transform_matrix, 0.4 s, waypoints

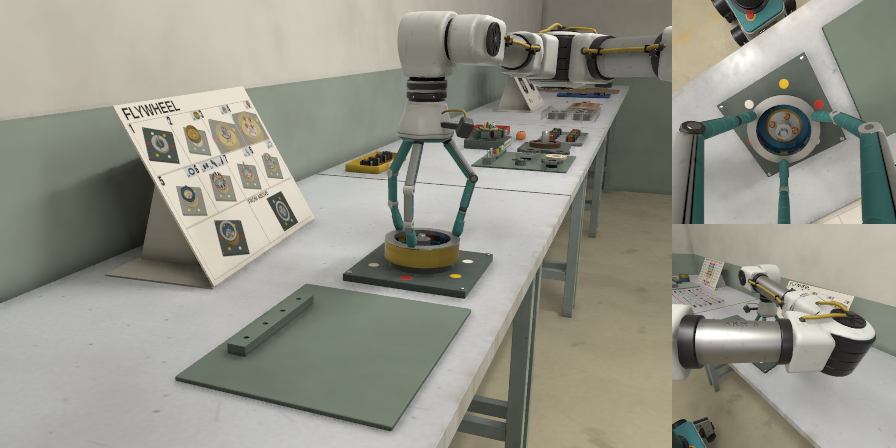R 510 -109 60, 0 0 -100, 87 50 0, 94, tips 0 -54 199, 46 27 199, -46 27 199. Base. Camera 209 900 356, 39 -88 -26, -91 -41 0
matrix: -0.501 0.866 0.000 0.510 0.866 0.501 -0.005 -0.109 -0.004 -0.003 -1.000 0.060; gripper: 0.094; thumb: 0.000 -0.054 0.199; index: 0.046 0.027 0.199; middle: -0.046 0.027 0.199
base: 0.000 0.000 0.000

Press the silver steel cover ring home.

matrix: -0.501 0.866 0.000 0.510 0.866 0.501 -0.005 -0.109 -0.004 -0.002 -1.000 0.055; gripper: 0.095; thumb: 0.000 -0.053 0.199; middle: -0.047 0.028 0.199
